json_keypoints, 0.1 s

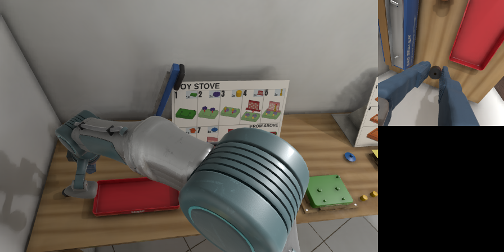R 627 141 111, 26 5 -96, -80 58 -19, 24. Base. Camera 219 172 752, 43 -46 -78, -65 -76 9
{"arm": {"points": [595.3, 135.9, 226.4, 644.6, 128.6, 115.1, 609.4, 154.1, 106.6]}, "base": [0.0, 0.0, 0.000]}

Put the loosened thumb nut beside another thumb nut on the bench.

{"arm": {"points": [605.3, 181.5, 209.0, 629.7, 174.9, 90.3, 598.9, 193.8, 88.5]}, "base": [0.0, 0.1, 0.000]}
